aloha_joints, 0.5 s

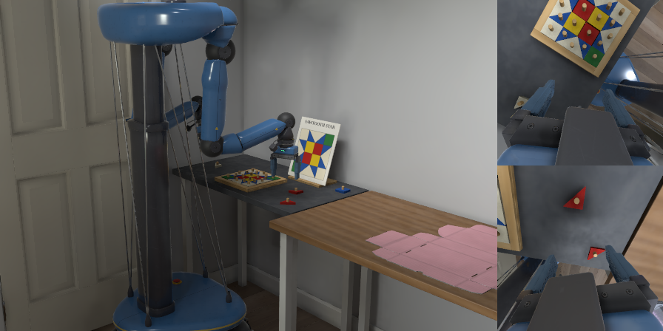R joints 20 -12 122 0 -110 -43, 337 -311 106, 0 0 -100, 39 -92 0, 94. L joints 2 -24 133 21 -100 -65, 311 144 134, 14 -35 -93, -93 -36 -1, 94. Torso joints 696. Base. Camera -1365 -2098 810, 62 74 -26, 77 -64 0
[0.030, -0.418, 2.317, 0.365, -1.746, -1.139, 1.00, 0.354, -0.206, 2.121, 0.001, -1.913, -0.751, 1.00, 0.696, 0.000, 0.000, 0.000]

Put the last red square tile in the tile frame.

[0.032, -0.416, 2.315, 0.361, -1.748, -1.139, 1.00, 0.354, -0.207, 2.121, 0.001, -1.913, -0.751, 1.00, 0.696, 0.000, 0.000, 0.000]
